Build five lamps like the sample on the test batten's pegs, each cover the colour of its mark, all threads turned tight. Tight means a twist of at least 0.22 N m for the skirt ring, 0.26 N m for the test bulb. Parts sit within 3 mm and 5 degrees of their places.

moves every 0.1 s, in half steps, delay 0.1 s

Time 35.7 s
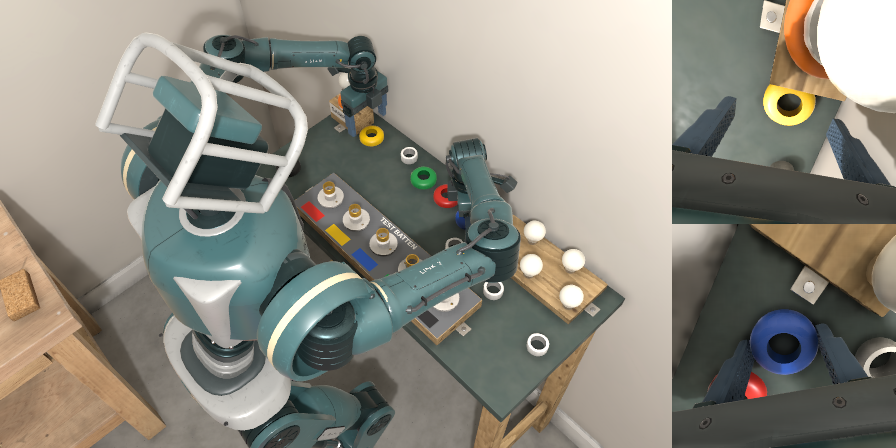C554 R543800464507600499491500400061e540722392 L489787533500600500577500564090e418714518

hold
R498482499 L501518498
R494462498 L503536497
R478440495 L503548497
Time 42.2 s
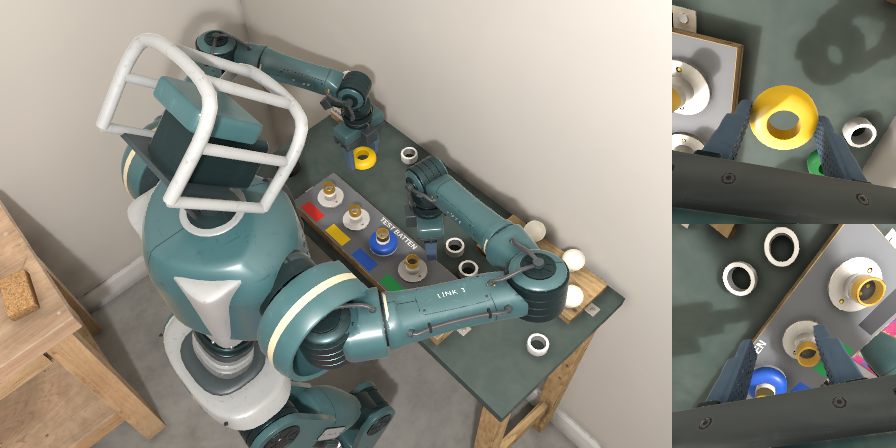C554 R523777430503600500501500400057e551707362 L485782494500600500577500564061e415711519

R598520449500492503500 L488474389
R593520450500492503500 L489476392e542488491
R589520452499494502500e496500442 L488478396e546488489
R573522459499494502500 L488488412e546496486
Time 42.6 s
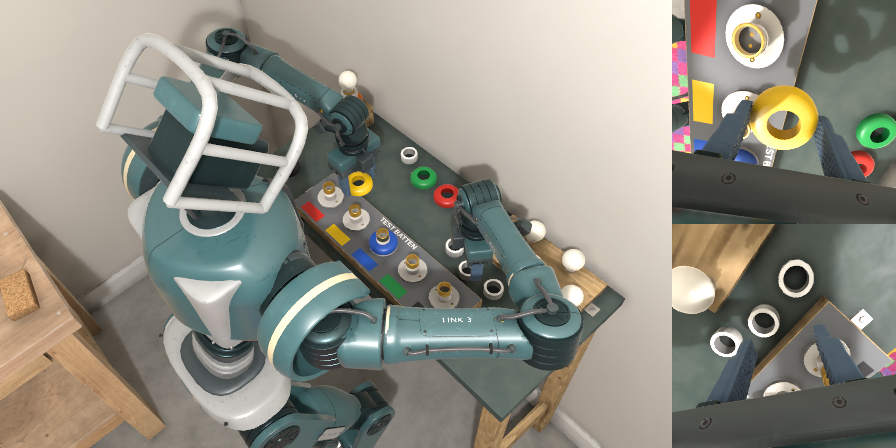C554 R541781421501600500505500400057e551708349 L482777474500600500577500564061e421710517

R549528473 L493506437e536504488
R524530486500496500500 L495518465
R511516496500498500500 L499512486
hold
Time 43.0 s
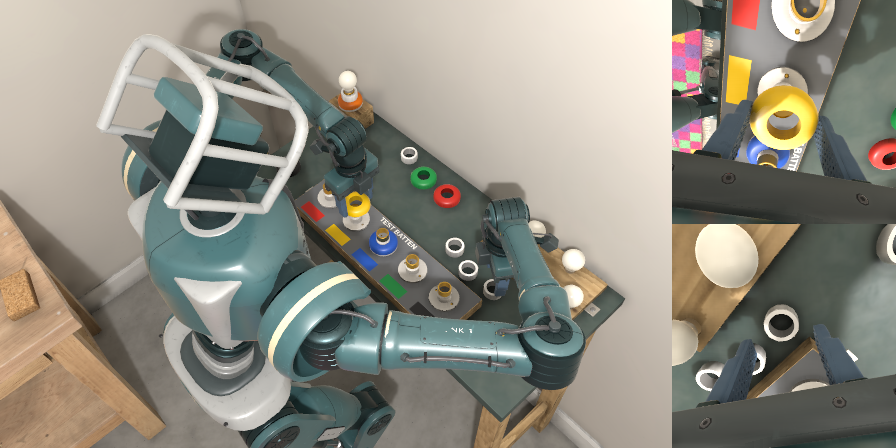C554 R550786416500600500509500400057e551710343 L481778462500600500577500564061e429710515

hold
hold
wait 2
L499504502
L497508503
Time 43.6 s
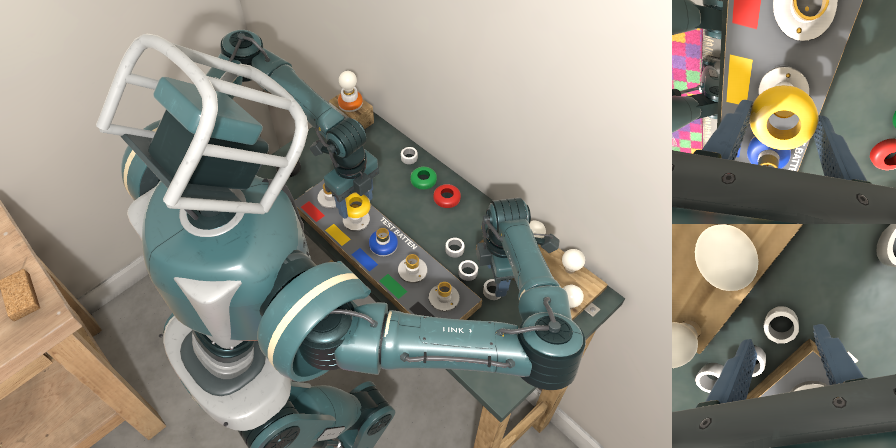C554 R550786416500600500508500400057e551710343 L481778462500600500577500564061e429710515

L496508505
L496506502
L496508502
L497510503
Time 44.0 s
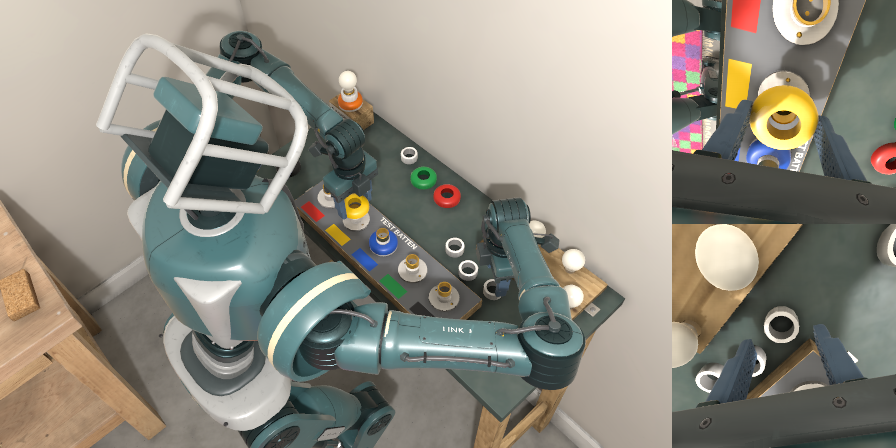C554 R550786416500600500508500400057e551710343 L480780463500600500577500564061e428711515

L497510503
L500510500
L501510498
L501510498
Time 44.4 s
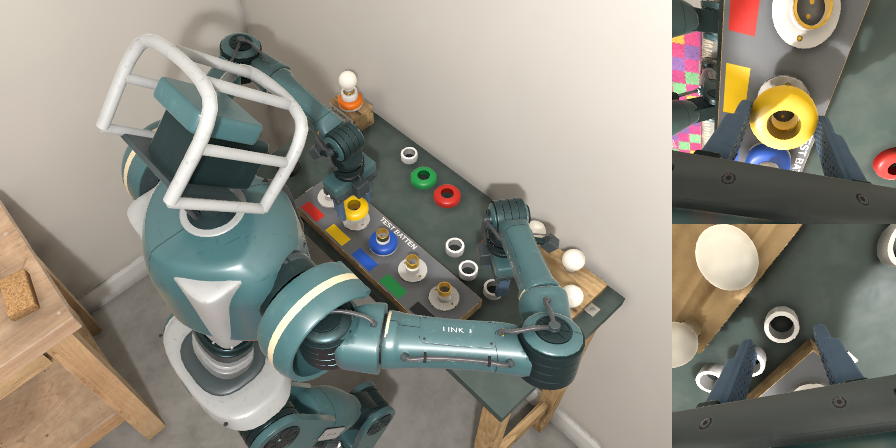C554 R550786416500600500508500400057e551710343 L480782463500600500577500564061e427712515

L500510500
L500510500
L500510500
L500510500
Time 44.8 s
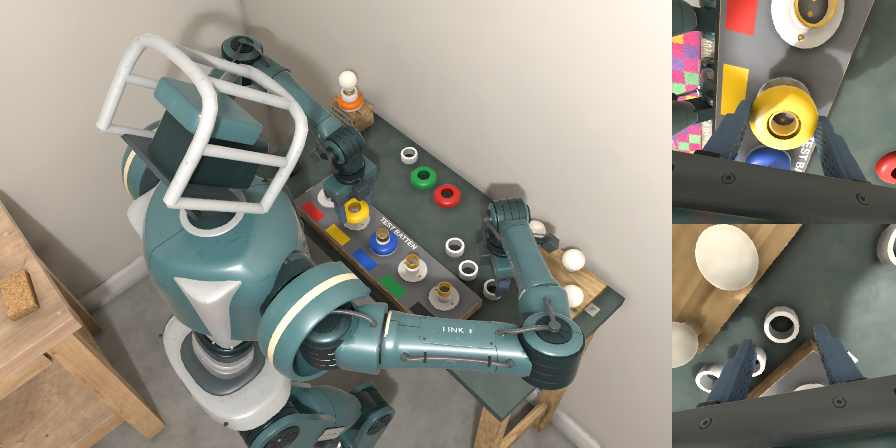C554 R550786416500600500508500400057e551710343 L480784463500600500577500564061e428714515

L500512500
L500512500
L500510500
L500510500
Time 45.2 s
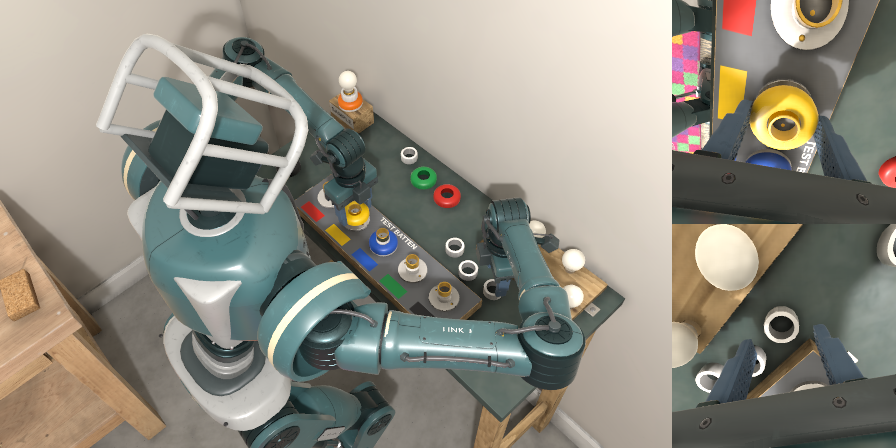C554 R550786416500600500508500400057e551710343 L480787463500600500577500564061e428715515

L500510500
L500510500
L500510500
L500510500
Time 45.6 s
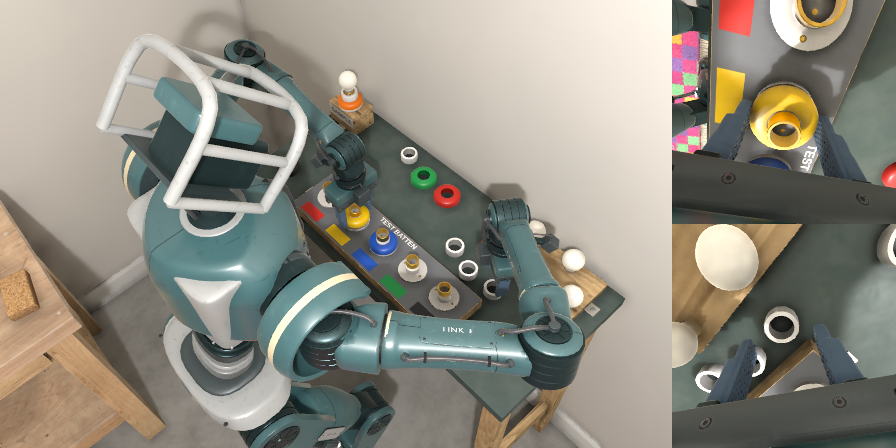C554 R550786416500600500508500400057e551710343 L480789463500600500577500564061e428716515

L500508500
L500506500
hold
hold
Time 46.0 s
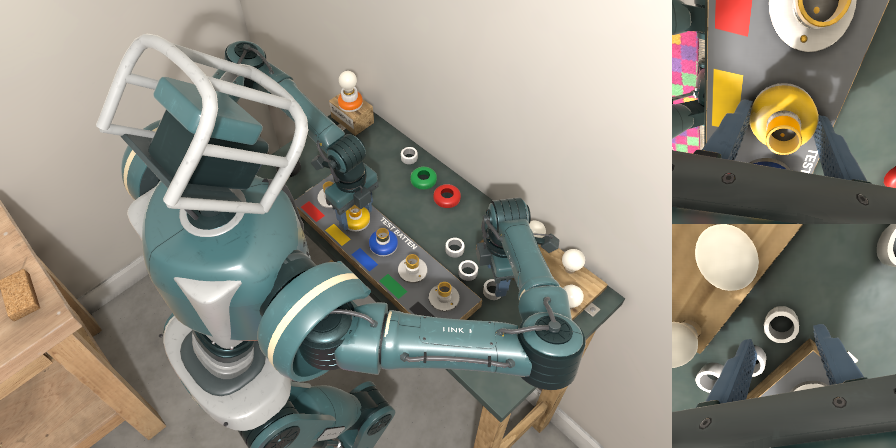C554 R550786416500600500508500400057e551710343 L480790463500600500577500564061e428717514

L500500500
hold
L500500500500500500513
hold
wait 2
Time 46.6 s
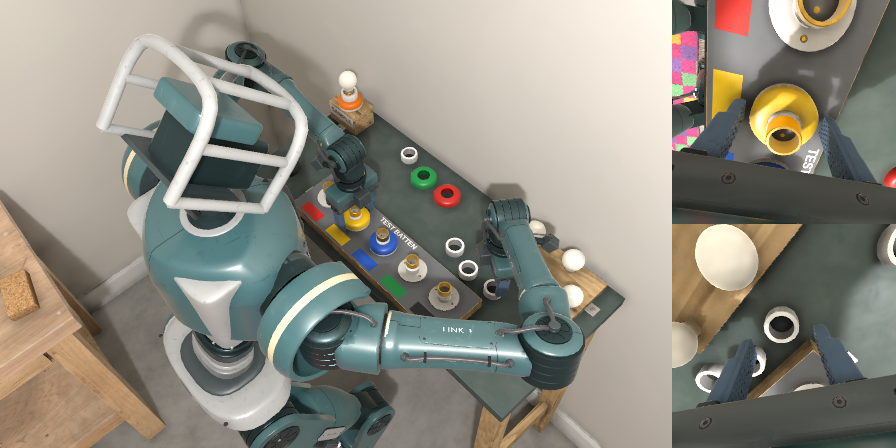C554 R550786416500600500508500400057e551710343 L480790463500600500577500564074e428717514

R500502500 L500498500
R499516502 L500482500
R496534505 L502460501500500500506
R497548503 L518436507
R500552503 L538426514
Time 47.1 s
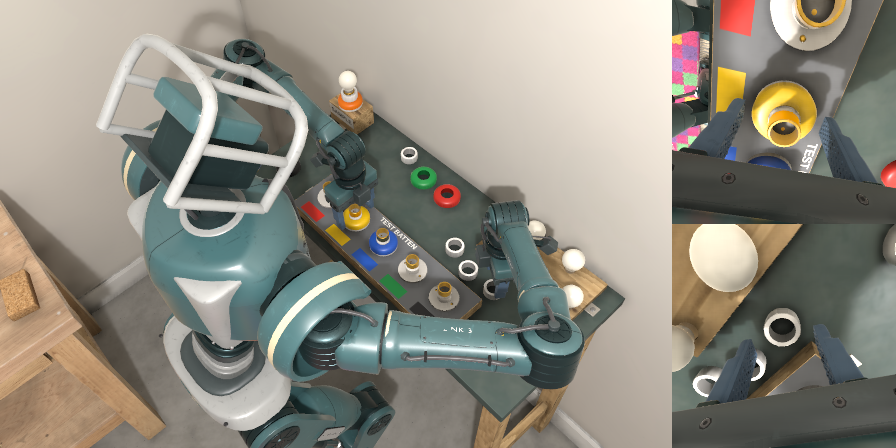C554 R549791416500600500508500400057e551713345 L480785463500600500577500564080e428713515

R500544500 L567448522
R500530500500500500477 L592480530
R500514500 L602508533
L604522535
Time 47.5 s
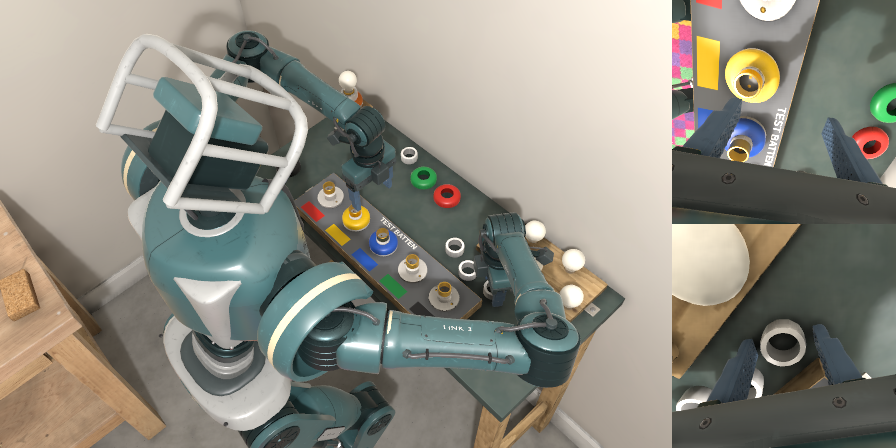C554 R550799416500600500508500400047e551716346 L496776469500600500577500564080e437711511

R500500500 L604530535
L604532535
L601532535
L595528533
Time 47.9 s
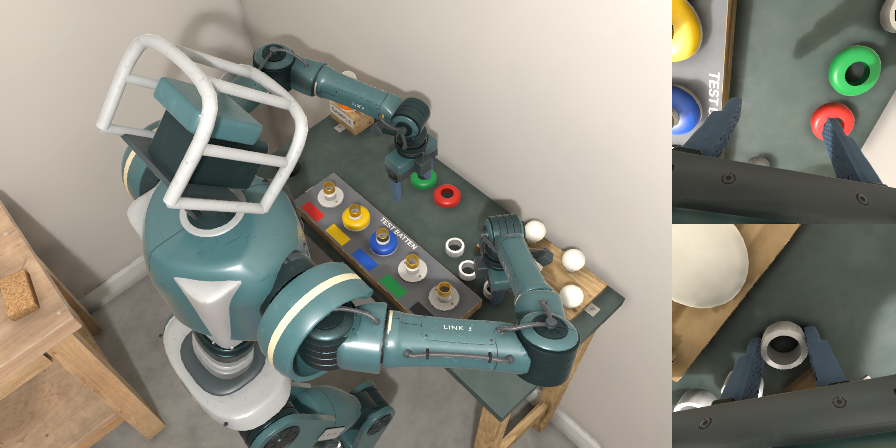C554 R550799416500600500508500400040e551716346 L515781475499600500577501564080e447714504

R500500500500500500490 L578524526
L557518519
L532510511
hold
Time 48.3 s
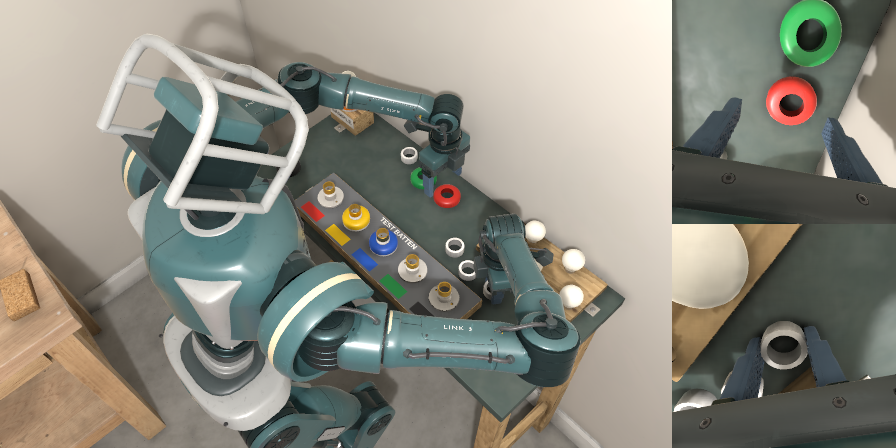C554 R550799416500600500508500400040e551716346 L532786480499600500577501564080e459718493

hold
hold
hold
hold
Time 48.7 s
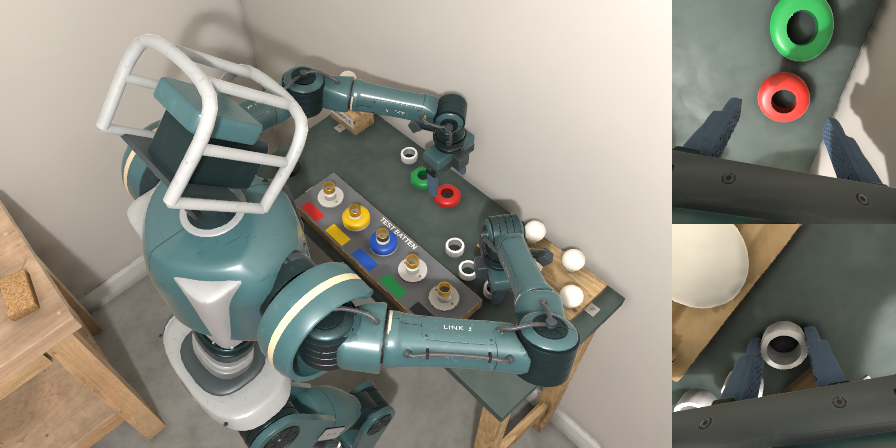C554 R550799416500600500508500400040e551716346 L533786481500600500577500564080e460718492

L500520500
L500538500
L501550498
L501552498
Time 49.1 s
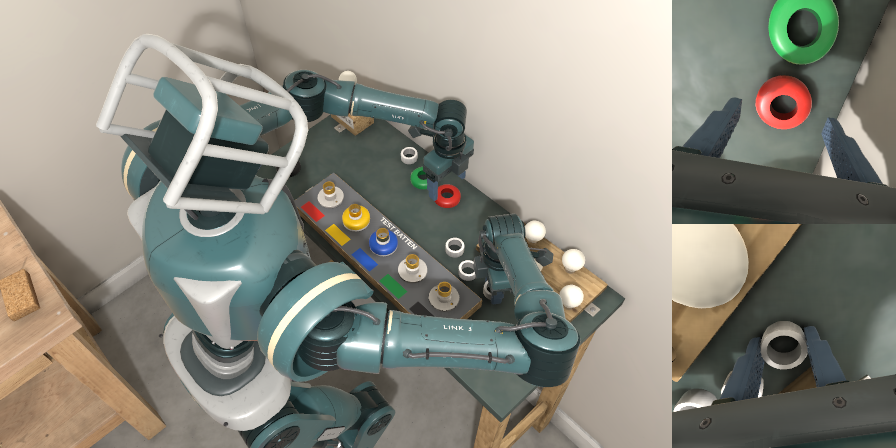C554 R550799416500600500508500400040e551716346 L533792481500600500577500564080e460720491

L500542500
L500528500
L500512500
hold
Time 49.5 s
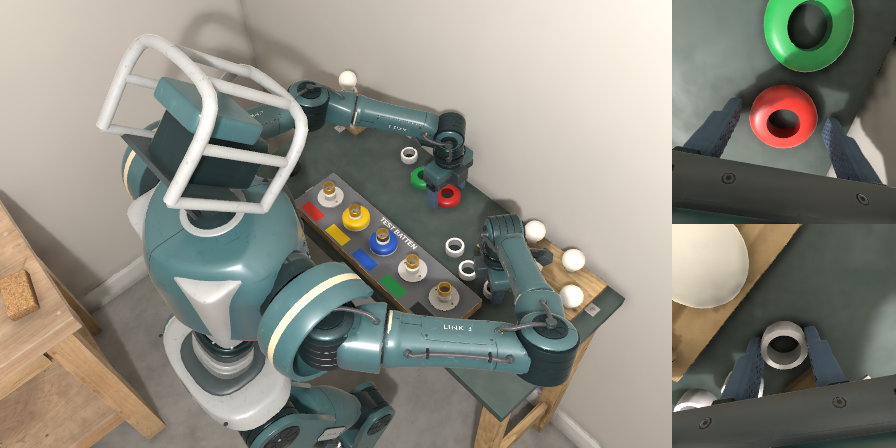C554 R550799416500600500508500400040e551716346 L533800481500600500577500564080e461725489

L500500500
L500500500500500500477
hold
L500500500
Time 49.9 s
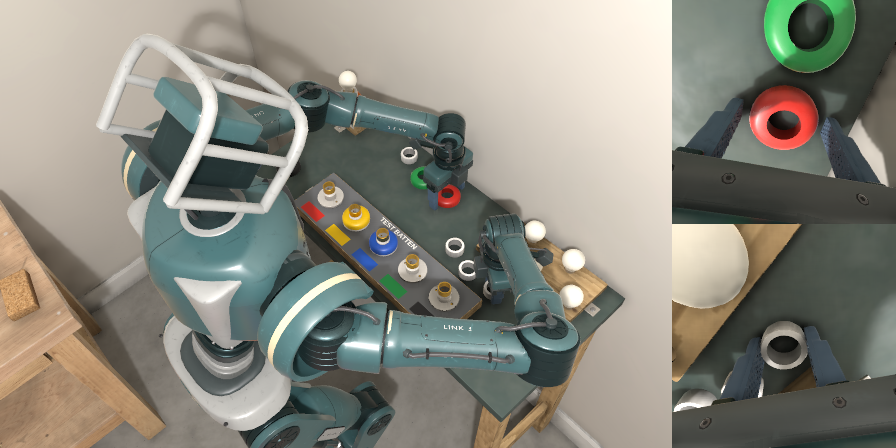C554 R550799416500600500508500400040e551716346 L533800481500600500577500564073e461725489

hold
hold
hold
hold
L500500500500500500492
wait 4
L498480499
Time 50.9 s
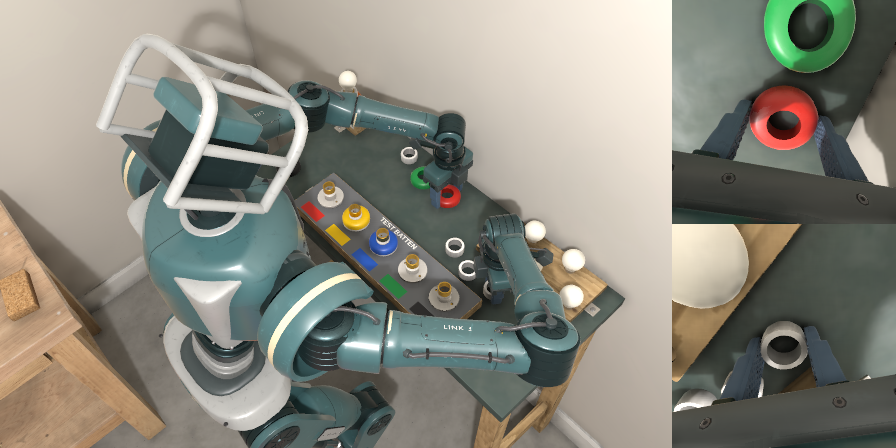C554 R550799416500600500508500400040e551716346 L533800481500600500577500564063e461725489

L493460499
L470446501
L442446501
L415454499e433464571
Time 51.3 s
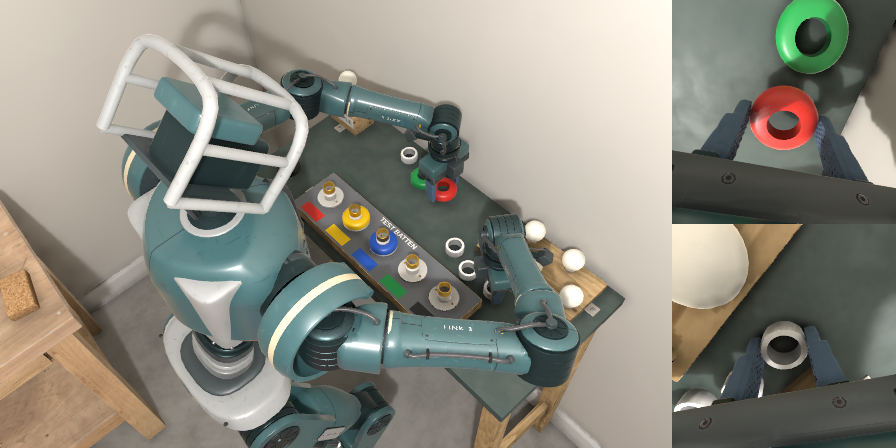C554 R550799416500600500508500400040e551716346 L529791481500600500577499564063e458721493

L399466499e421470570
L392474498e416474563
L391476500
L391478500
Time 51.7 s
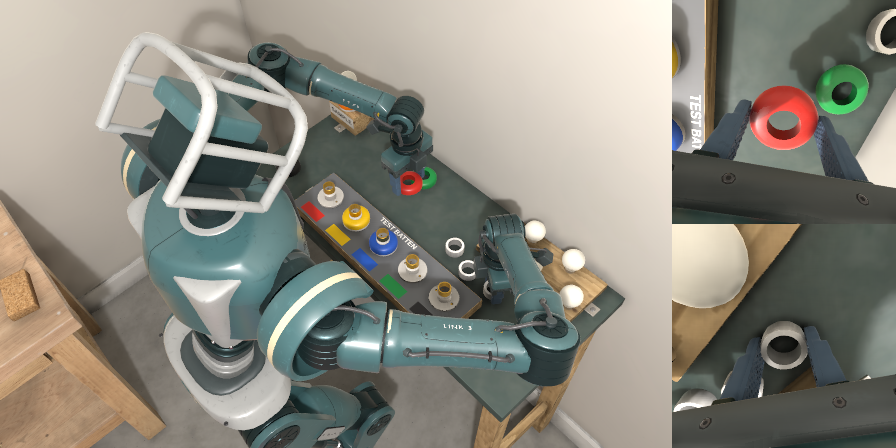C554 R550799416500600500508500400040e551716346 L508784480501600500577499564063e442714508

L391476500
L390476497
L392476498
L396478500
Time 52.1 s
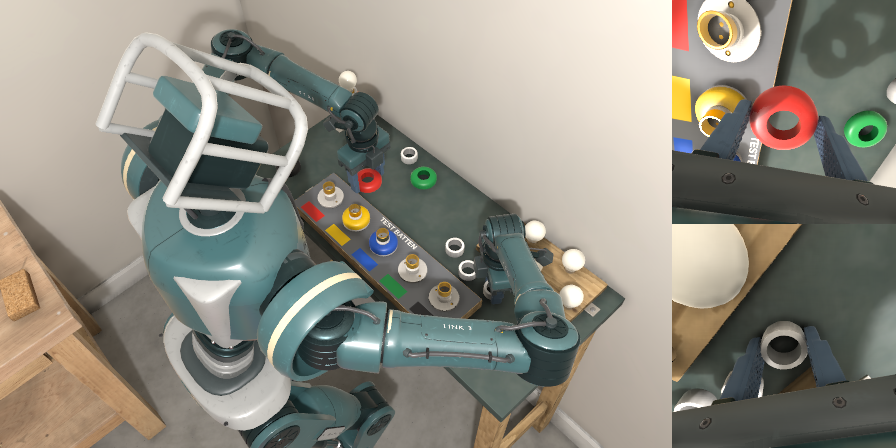C554 R550799416500600500508500400040e551716346 L485779480500600500577500564063e423711517

L405484499
L429500498
L456516500
L479516501
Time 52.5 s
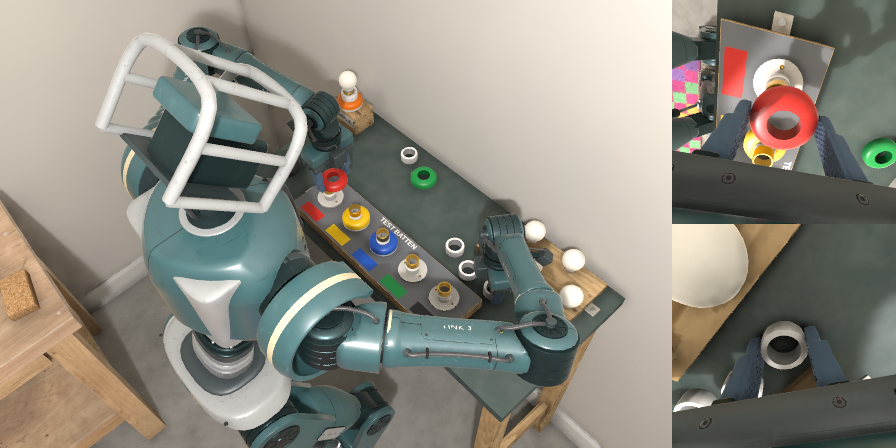C554 R549799416500600500508500400040e551716346 L467777480500600500577500564063e405710520

hold
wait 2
L500502500
L499506502
L497508503
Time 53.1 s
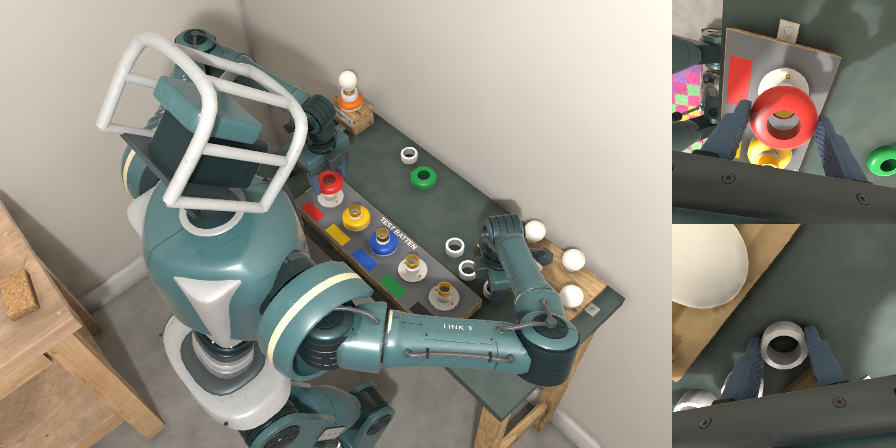C554 R550799416500600500508500400040e551716346 L466778480500600500577500564063e404711520

L497508503
L496508502
L496510502
L497510503
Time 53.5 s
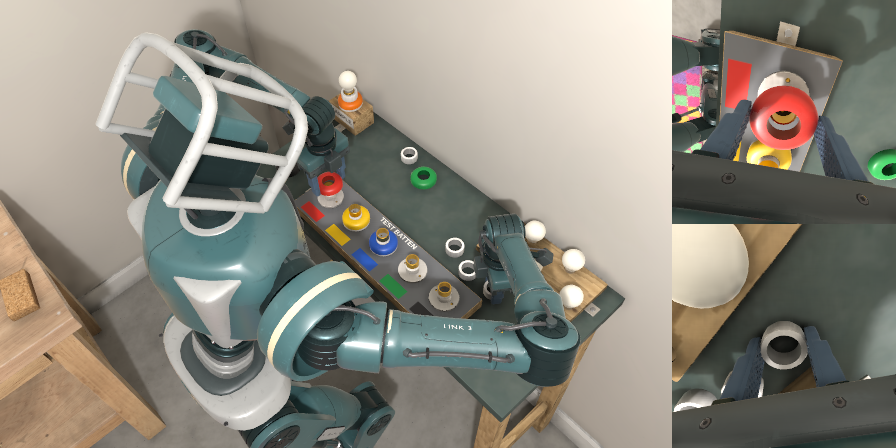C554 R550799416500600500508500400040e551716346 L465780480500600500577500564063e403711520

L499510502e499494502
L500510500e503498500
L501510498e502500501
L501510498e503506500
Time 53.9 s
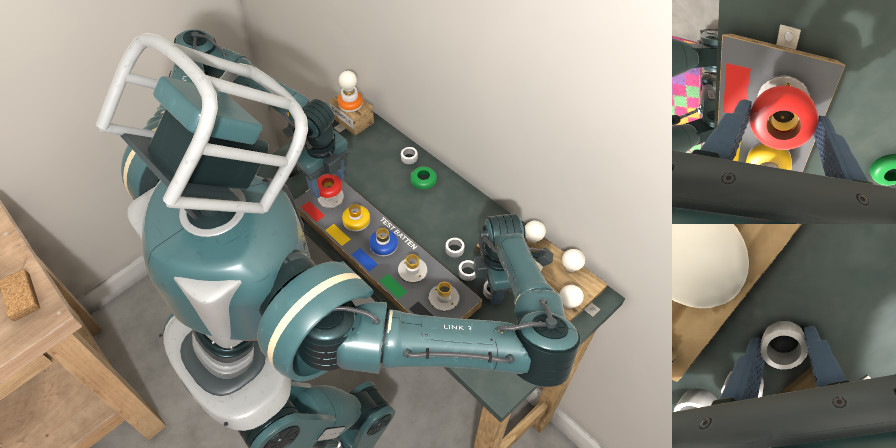C554 R550799416500600500508500400040e551716346 L465783481500600500577500564063e403711520

L500510500e500506500
L500510500
L500510500
L500512500
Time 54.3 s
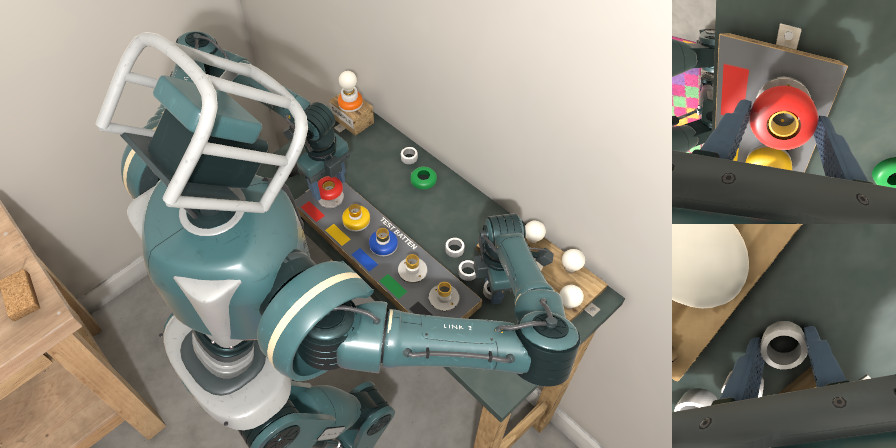C554 R550799416500600500508500400040e551716346 L465784481500600500577500564063e403712520

L502510501
L500510500
L500510500
L500510500
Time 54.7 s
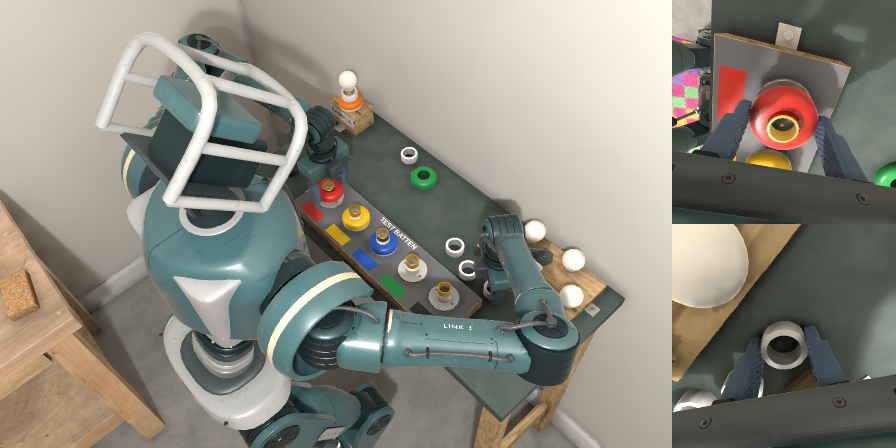C554 R549799416500600500508500400040e551716346 L465787481500600500577500564063e404714520

L500510500
L500510500
L500510500
L500510500
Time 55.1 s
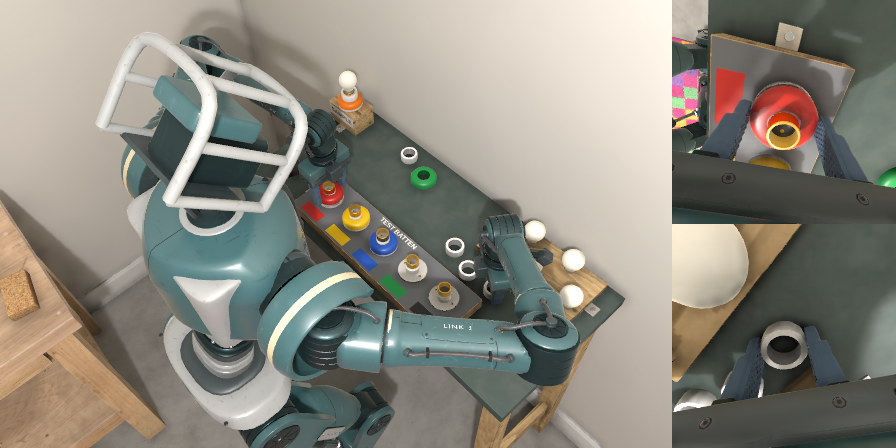C554 R550799416500600500508500400040e551716346 L465789481500600500577500564063e404715520

L500508500
hold
hold
L500502500500500500511
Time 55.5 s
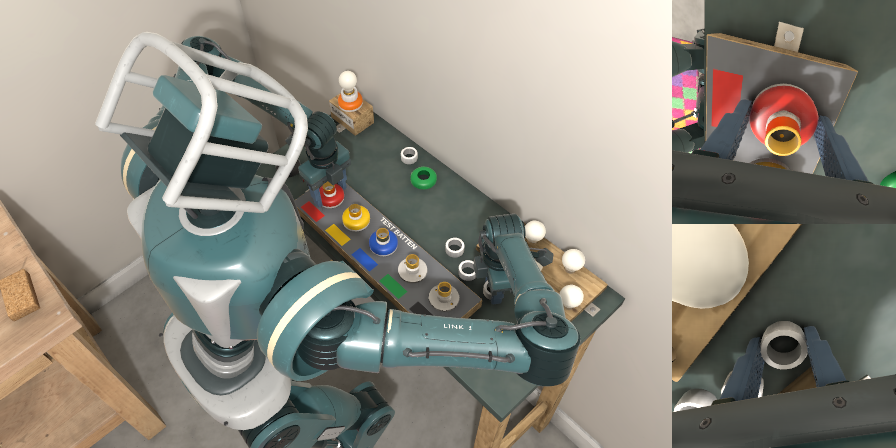C554 R550799416500600500508500400040e551716346 L465791481500600500577500564063e404715519

hold
hold
hold
R500496500500498500500 L500496500500502500500
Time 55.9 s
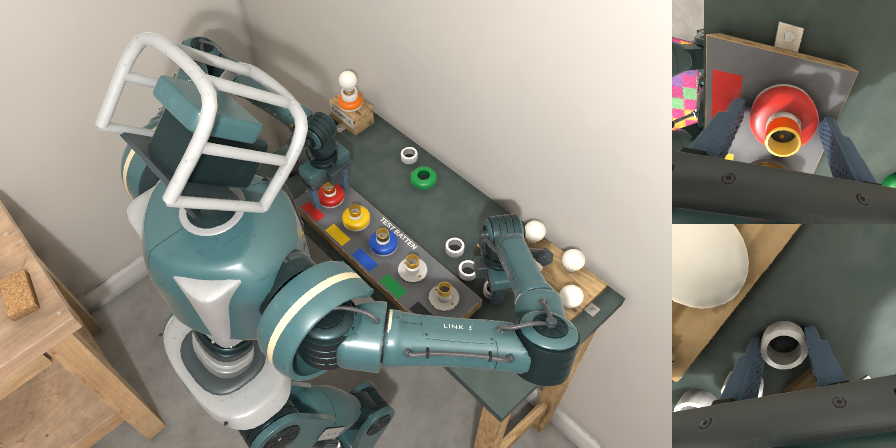C554 R550799416500600500508500400040e551716346 L465791481500600500577500564074e404715519

R499480502500490500500 L500482500500510500500
R495460503500480500500 L496466505500520500506
R478442511500462500500 L479464522500546500500
R461432519500448500500 L461472543500570500500
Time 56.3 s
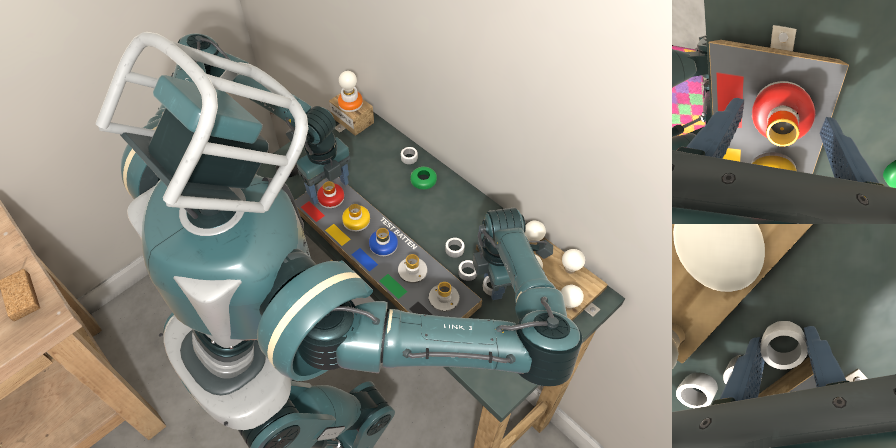C554 R548792417500600500524500403040e551713345 L464785482500600500587500549080e401712520

R435436532500438500500 L446490562500588500500
R417450540500434500500e504474548 L437504572500596500500
R409464544498432499500e503480562 L433510577502598501500
R405470546497430500500e499482570 L434508576502598501500e449492489
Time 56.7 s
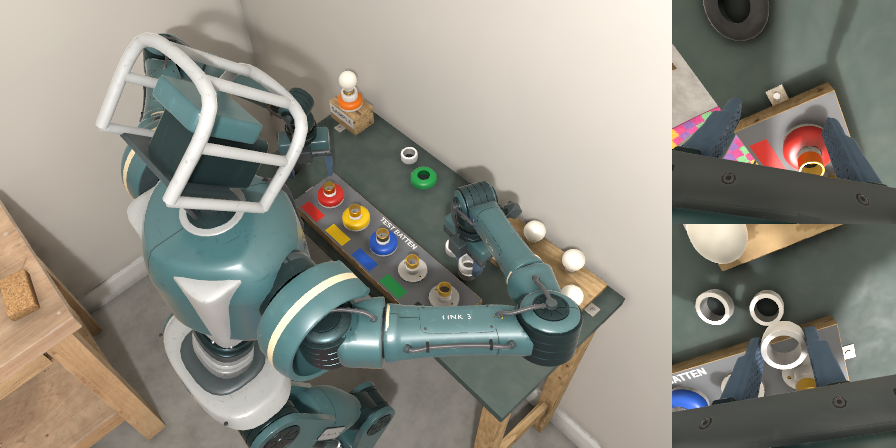C554 R534781424500600500561500421040e551708351 L453785495500600499600500493080e386710518

R403472547499430502500e496484577 L438508571502594501500e424490476
R405472546500432500500 L442508566500584497500
R403470547502432501500 L451506553500568500500
R405474546500432500500 L468506538502550501500
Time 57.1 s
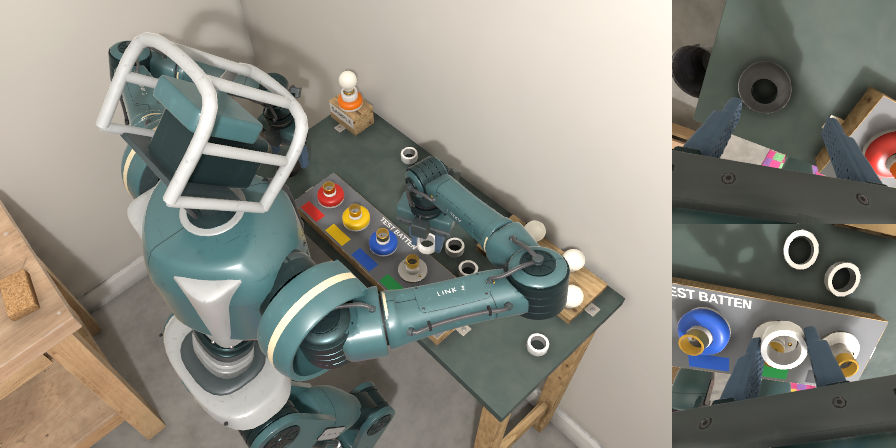C554 R511774435500600500594500467040e549704371 L439786510500600499573499431080e367709512

R410482545499436502500 L486502520502526501500
R417494540499440502500
R444516526500452500500 L500500500500502500500
R471532513502466501500
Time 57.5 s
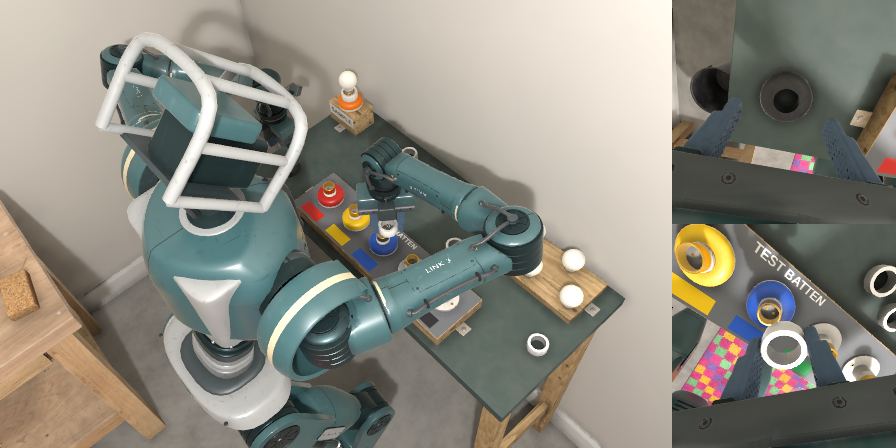C554 R495772442500600499600500506040e545704385 L437787513500600500564500423080e365709511

R491526505502482501500
hold
hold
hold
R502502501
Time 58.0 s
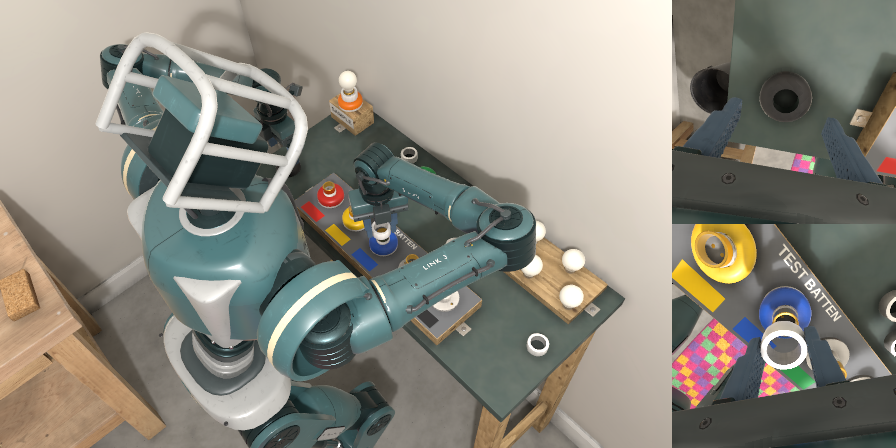C554 R493776443500600500598500518040e543706388 L437787513500600500564500423080e365709511

R502506504
R502510504
R502510507
R502510507
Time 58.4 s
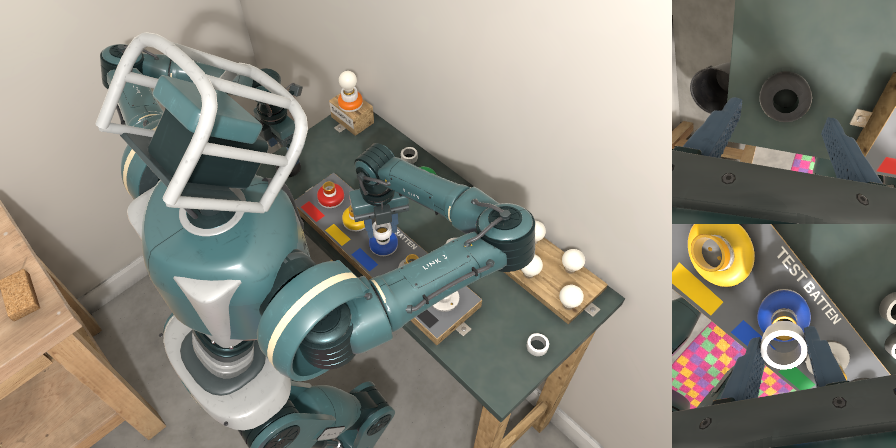C554 R493778444500600500598500517040e543707389 L437787513500600500564500423080e365709511

R501510506
R501510506
R501510506
R500510503
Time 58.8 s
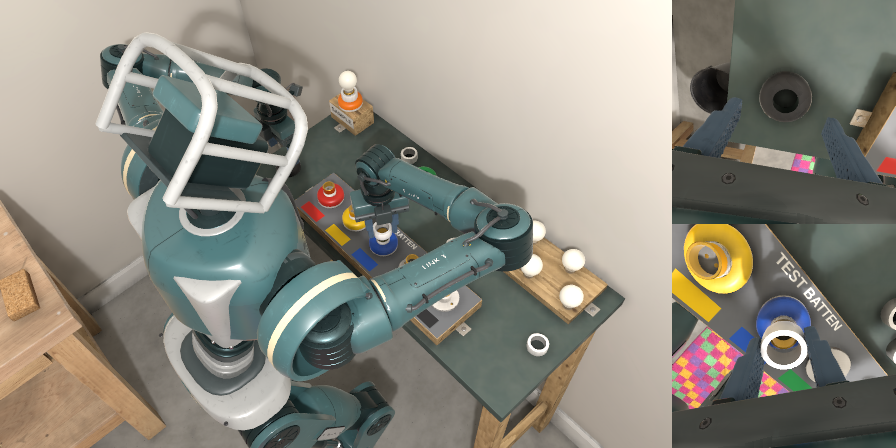C554 R494780445500600500598500517040e543708390 L437787513500600500564500423080e365709511

R500512500
R500512497
R500510497
R500510500
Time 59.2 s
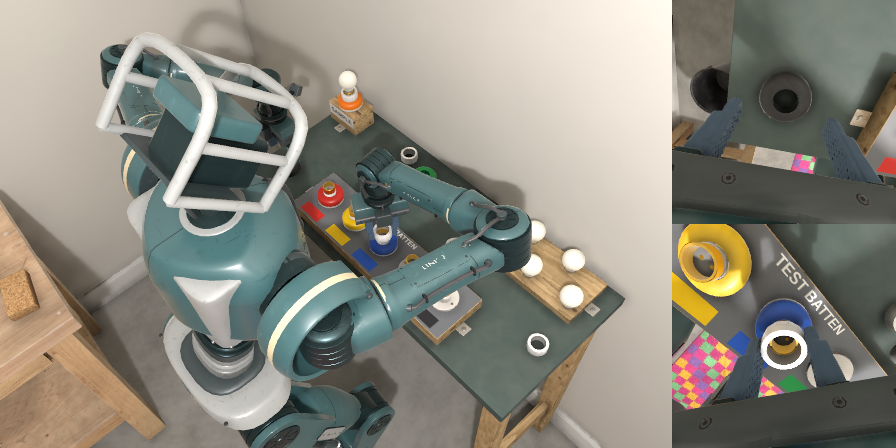C554 R493782445500600500598500517040e542710390 L437787513500600500564500423080e365709511

R502510501
R500508500
R500506500
hold
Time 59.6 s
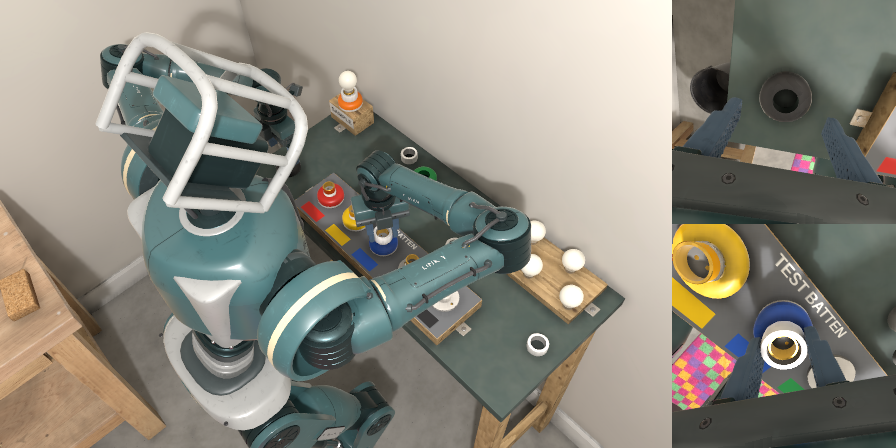C554 R494784445500600500598500517040e542711390 L437787513500600500564500423080e365709511

R500502500
hold
hold
R500502500500542500500 L501516498
R500502500500584500500 L501536498
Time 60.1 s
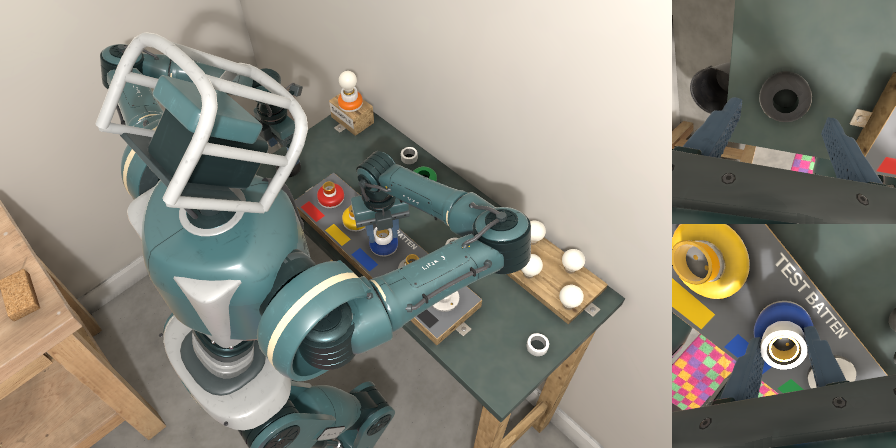C554 R493784445500600500599500515040e542711390 L437787513500600500564500423080e365709511

R502502501500608500500e500502500 L501548498
R503502500500618500500 L503550500
R501502498501622498500 L500540500
R501502498501622498500 L500528500500500500477
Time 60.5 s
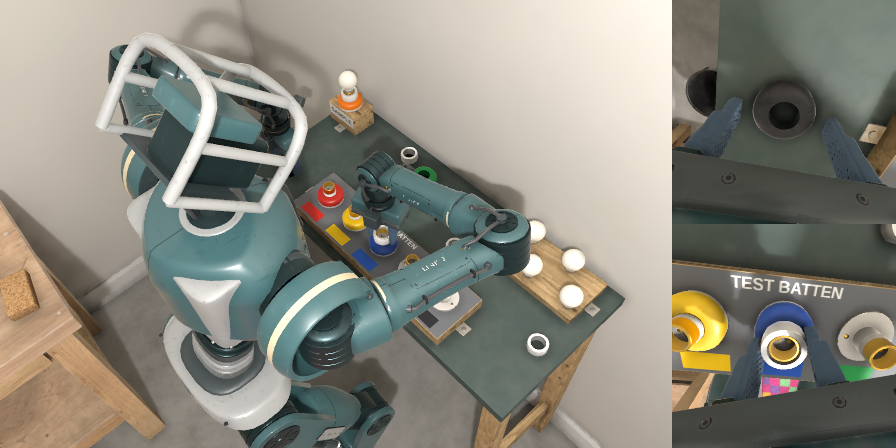C554 R493785445500600500572500431040e542713390 L437798513500600500564500423080e369711513

R501502498500620500500
R501504498500620500500
R501504498500622500500 L501500498
R501502498501622498500
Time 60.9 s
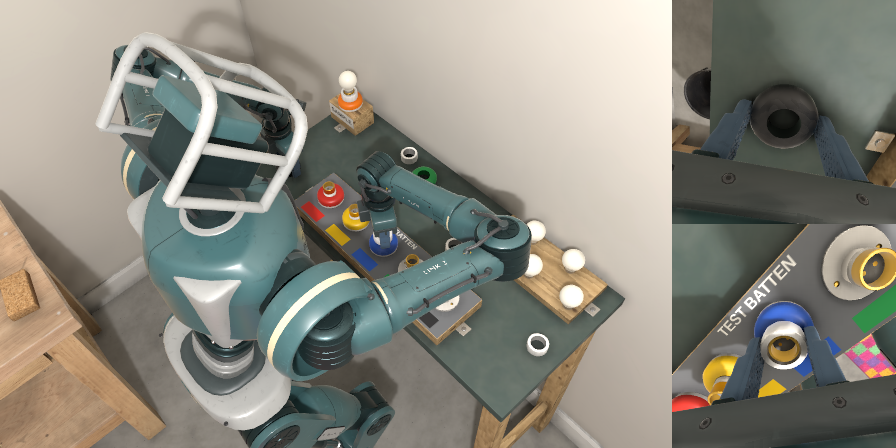C554 R493785445500600500504500400040e543715389 L437799513500600500564500423063e370712513

R501502498501620498500
R501504498500620500500 L500500500500500500492
R500504497500622500500
R500504497501622498500
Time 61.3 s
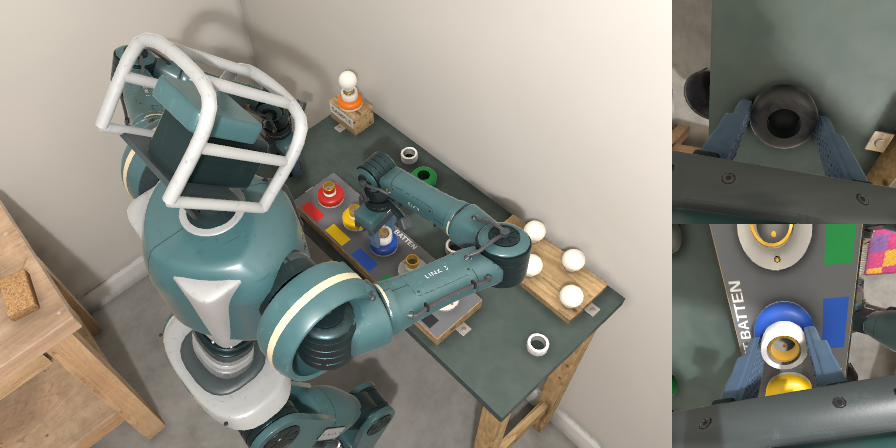C554 R493785445499600500418500443040e543720388 L437799513500600500564500423062e370712513

R500504497501620498500
R500504497500620500500
R498504499500620500500e497514500
R498504499498620499500
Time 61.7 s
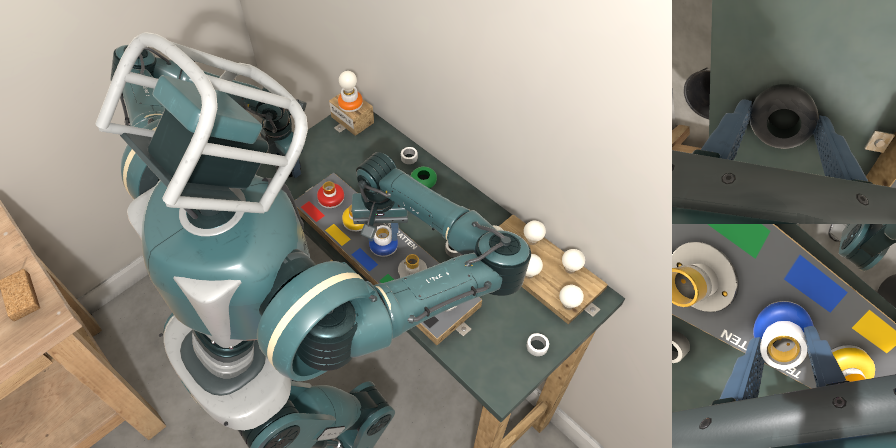C554 R493785445500600501404499527040e542723387 L437799513500600500564500423062e370712513

R498504499498620499500
R498504499500622500500
R498504499500622500500
R498504499500614500500
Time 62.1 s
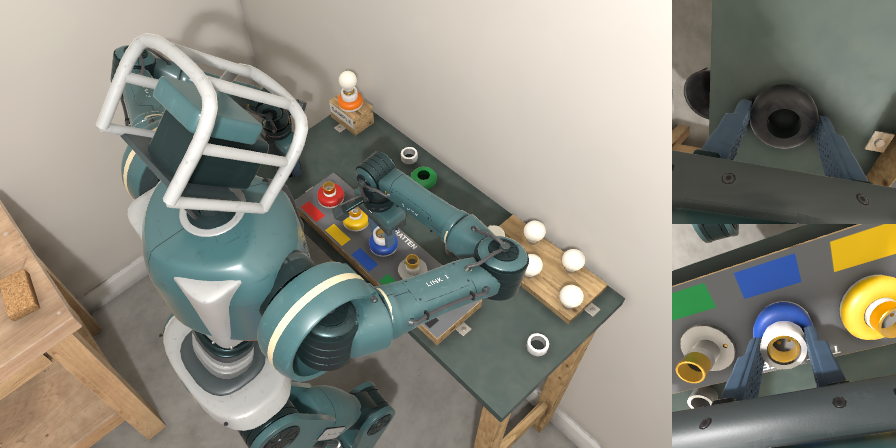C554 R493785445500600500450500587040e542726387 L437799513500600500564500423062e370712513

R498504499500576500500
R498504499500534500510
R498504499500510500500
hold
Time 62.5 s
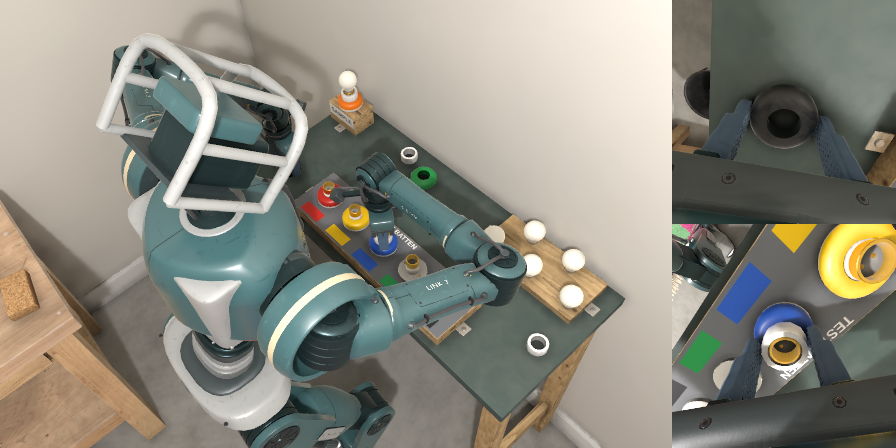C554 R493785445500600500495500600050e541730386 L437799513500600500564500423062e370712513

hold
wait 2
R502498501498468499500
R503496500498432499500
R501496498499404502500
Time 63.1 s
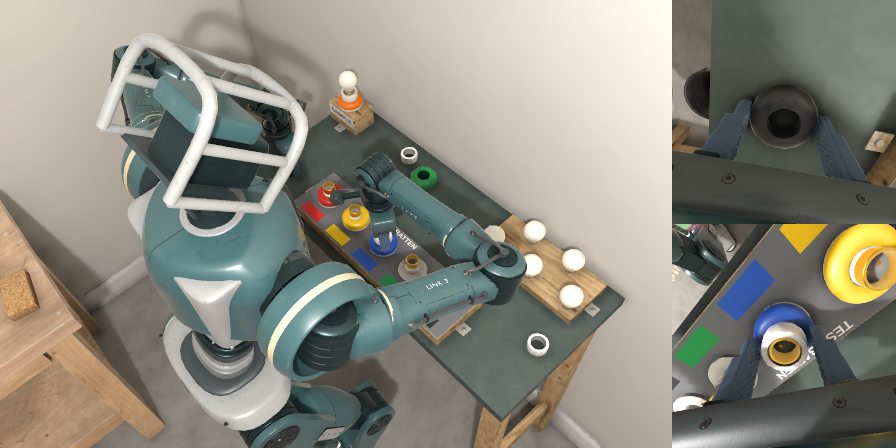C554 R494785445501600500472500596050e541728387 L437799513500600500564500423062e370712513

R498500499499388502500
R500500500499382502500
R500500500500380500500
R502498501500378500500
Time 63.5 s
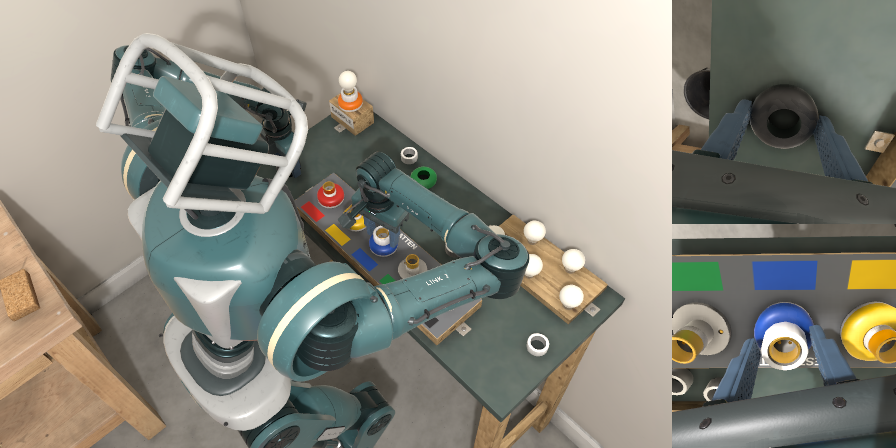C554 R493785445500600500410500543050e542724387 L437799513500600500564500423062e370712513

R503500500499378502500
R502500501499380502500e503476503
R500500500500380500500
R500500500500380500500
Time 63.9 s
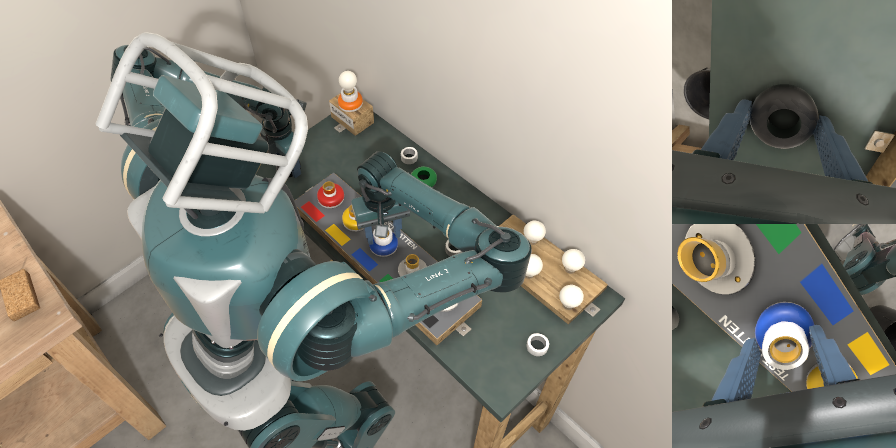C554 R494785445500600500406500467050e542721387 L437799513500600500564500423062e370712513

R500500500500380500500
R499498502499380502500
R500498500497378500500
R500500500498378499500
